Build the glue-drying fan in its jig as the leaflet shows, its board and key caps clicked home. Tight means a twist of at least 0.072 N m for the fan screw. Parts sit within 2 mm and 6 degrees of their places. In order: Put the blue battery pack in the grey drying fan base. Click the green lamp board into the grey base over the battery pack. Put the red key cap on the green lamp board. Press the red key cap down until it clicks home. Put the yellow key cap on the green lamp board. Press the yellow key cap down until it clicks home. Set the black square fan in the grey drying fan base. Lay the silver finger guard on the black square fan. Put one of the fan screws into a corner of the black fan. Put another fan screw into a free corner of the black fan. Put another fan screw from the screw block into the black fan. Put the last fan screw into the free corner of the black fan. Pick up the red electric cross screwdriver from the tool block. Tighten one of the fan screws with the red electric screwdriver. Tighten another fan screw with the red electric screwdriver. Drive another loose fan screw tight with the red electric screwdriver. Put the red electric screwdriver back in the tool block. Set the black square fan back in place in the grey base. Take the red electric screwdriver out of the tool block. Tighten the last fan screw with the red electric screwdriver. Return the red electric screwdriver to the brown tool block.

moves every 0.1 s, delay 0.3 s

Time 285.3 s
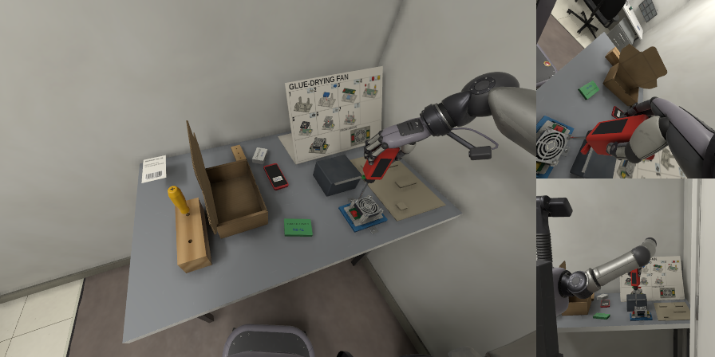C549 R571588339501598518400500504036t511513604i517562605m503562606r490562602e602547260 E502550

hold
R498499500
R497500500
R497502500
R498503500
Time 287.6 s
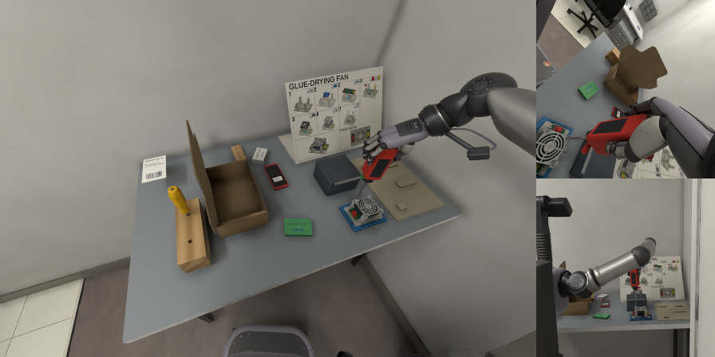C549 R571588338501598518400500504036t512513604i518562605m503562606r490562602e602547260 E502550

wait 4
R499499498
R499500497
R500502497
R500503498
R499504499
R499504499
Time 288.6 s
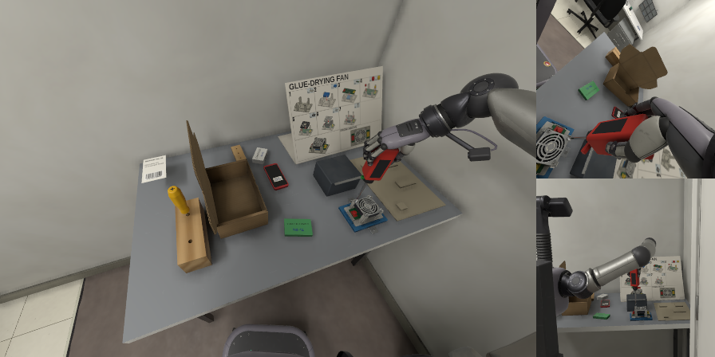C549 R571589338501598518400500504036t512513604i518562605m503562606r490562602e602548259 E502550

R499503499
hold
R499498499
hold
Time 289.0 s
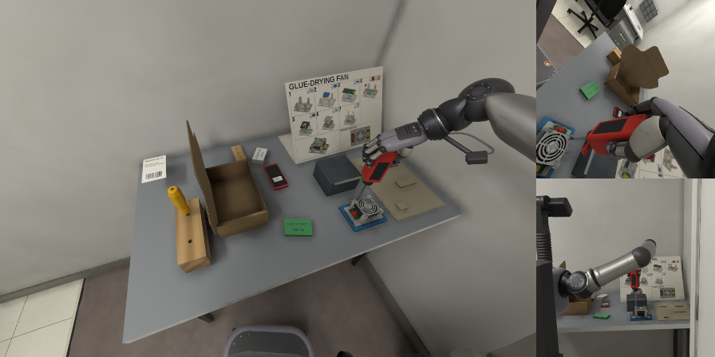C549 R571590338501598518400500504036t512513604i518562605m503562606r490562602e603548259 E502550

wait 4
R499500499
R499502499500501500500
R499504499
R499506500
R499506500500501499500
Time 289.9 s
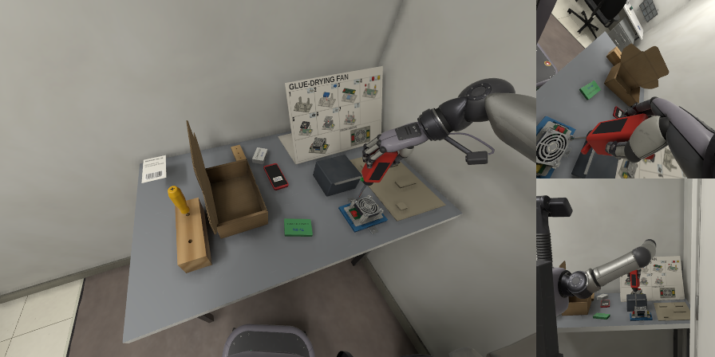C549 R571590338501598518400500504036t512513604i518562605m503562605r490562602e603548259 E502550

hold
hold
R500506501500501500500
hold
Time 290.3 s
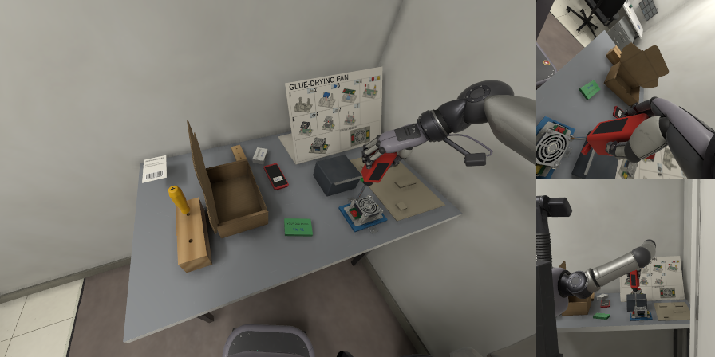C549 R571591338502598519400501505036t512513604i518562605m503562605r489562602e603548259 E502550

hold
R500505501499501500500
R500505501
hold
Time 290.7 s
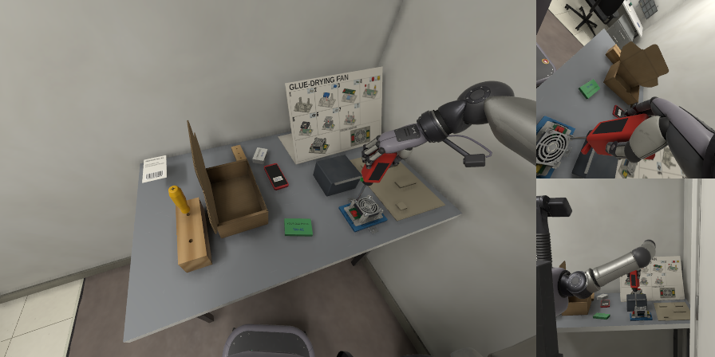C549 R571591338502598519400501506036t512513604i518562605m503562605r489562602e603549259 E502550

hold
hold
R499505500499501500500
hold
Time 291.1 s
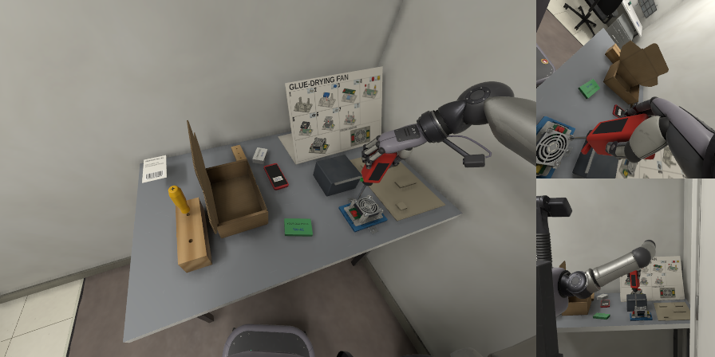C549 R571591338502598519400500507036t512513604i518562605m503562605r489562602e603549259 E502550

hold
Rt502529492
R499504501500501500500
hold
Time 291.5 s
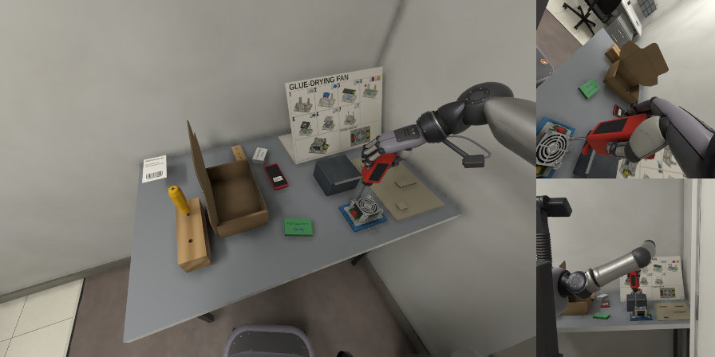C549 R571591338502598518400500507036t512513604i518562605m503562605r489562602e604549259 E502550

hold
R500504501499501500500
hold
hold
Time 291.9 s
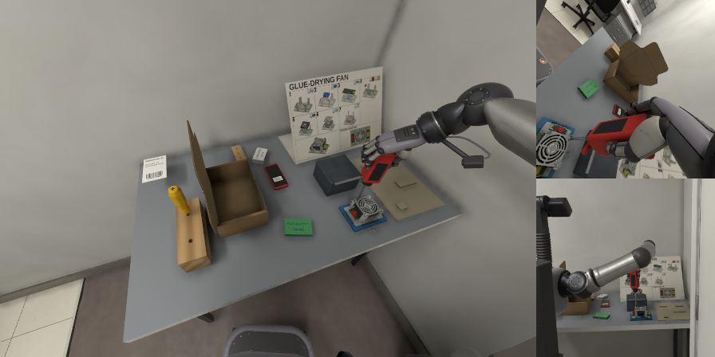C549 R571591338502598519400500508036t512513604i518562605m503562605r489562602e604549258 E502550

R499504500500501500500
hold
hold
R499504500499501500500
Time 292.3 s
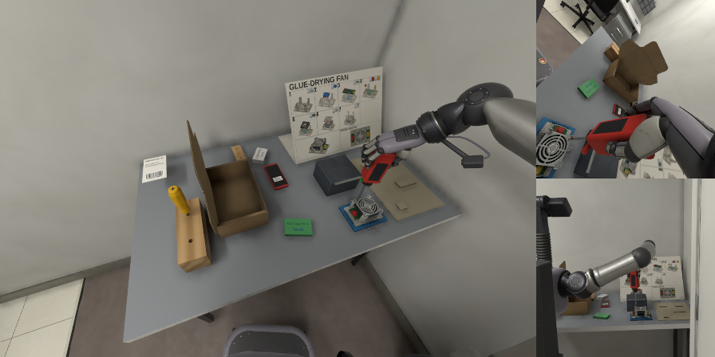C549 R571591338502598518400500509036t512513604i518562605m503562605r489562602e604549258 E502550

hold
hold
hold
R500504500500501500500
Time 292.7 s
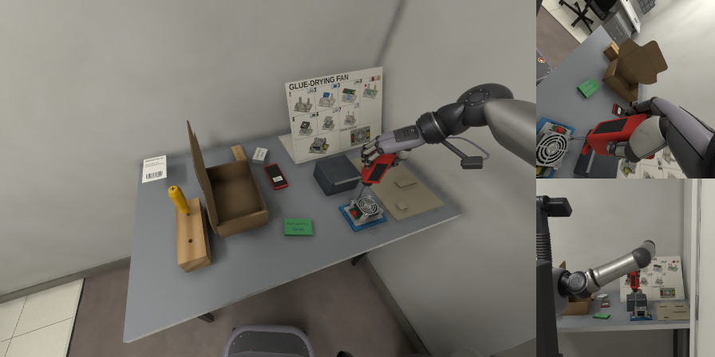C549 R571591338502598518401500510036t512513604i518562605m503562605r489562602e604549258 E502550

hold
hold
R499504501499501500500
hold
